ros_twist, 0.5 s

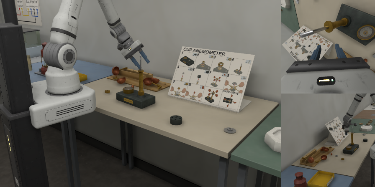R 519 -6 207, 37 -48 -79, -42 68 -61, 48. Base. Camera -444 -1187 594, 58 74 -34, 78 -63 -2

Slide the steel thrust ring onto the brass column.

twist: {linear: {x: 0.006, y: 0.137, z: -0.085}, angular: {x: -0.67, y: 0.49, z: 1.62}}
gripper: {position: 0.048}
cmd_vel: {linear: {x: 0.000, y: 0.000}, angular: {z: 0.000}}
